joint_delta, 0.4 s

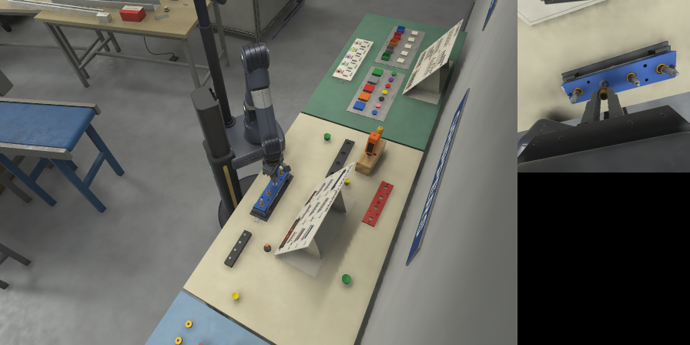R joints 100 23 122 0 35 -47, 12 -277 112, 0 0 -100, -79 -61 -1, 16. Torso joints 577. Base. Camera -299 -1101 1356, 17 57 -81, 92 -39 -9

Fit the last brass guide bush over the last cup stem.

R499519503500478501484 B500500500
